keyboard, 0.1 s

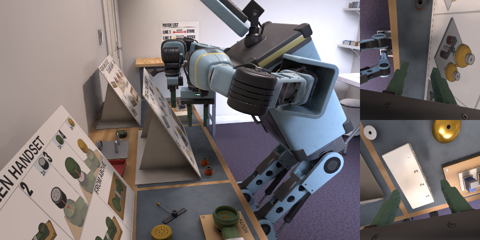R -39 375 1264, 1 100 0, -1 0 100, 71. L 51 356 945, -1 100 0, -100 -1 7, 40. Base. Camera 460, -1 34 94, 100 3 0

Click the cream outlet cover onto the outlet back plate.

R> f5 s4 q2
